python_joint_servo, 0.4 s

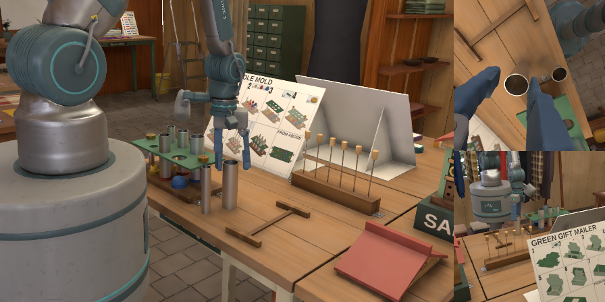R joints -29 36 127 0 17 -41, 397 199 117, -1 0 -100, -94 35 1, 53. Torso joints 283. Base. Camera 60 -791 522, 31 89 -33, 95 -32 3
arm.servo_j([-0.499, 0.628, 2.221, -0.002, 0.298, -0.714])
arm.gripper.move(0.053)
torso.move(0.283)
base.move(0.000, 0.000, 0.000)

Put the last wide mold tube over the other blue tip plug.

arm.servo_j([-0.497, 0.645, 2.217, -0.002, 0.282, -0.716])
